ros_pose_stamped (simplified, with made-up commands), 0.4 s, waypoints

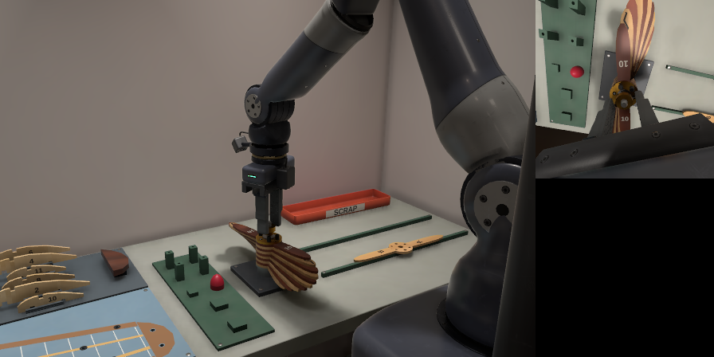R 483 102 111, 0 0 -100, 48 -87 0, 34. Base. Camera -277 539 476, 83 -47 -30, -50 -87 0
pose: {position: {x: 0.4835, y: 0.1020, z: 0.1106}, orientation: {x: -0.968, y: -0.250, z: -0.002, w: 0.000}}
gripper: {position: 0.0342}
base: {forward: 0.0000, left: 0.0000, turn_left: 0.000}

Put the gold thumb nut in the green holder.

pose: {position: {x: 0.4836, y: 0.1025, z: 0.1105}, orientation: {x: -0.968, y: -0.250, z: -0.001, w: 0.000}}
gripper: {position: 0.0186}
base: {forward: 0.0001, left: -0.0001, turn_left: 0.000}
